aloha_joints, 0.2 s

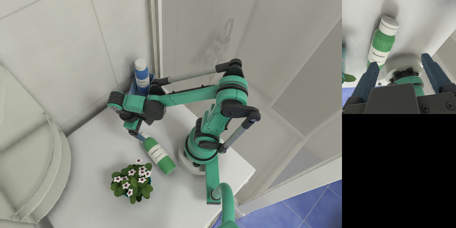R joints 9 -6 124 -5 110 7, 180 -45 124, -35 -3 -94, -27 -96 13, 67. Camera 108 277 819, -1 -47 -88, -100 -2 2
[0.159, -0.103, 2.159, -0.093, 1.916, 0.117, 0.89]

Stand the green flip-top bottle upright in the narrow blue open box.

[0.151, -0.075, 2.229, -0.055, 1.905, 0.294, 0.89]
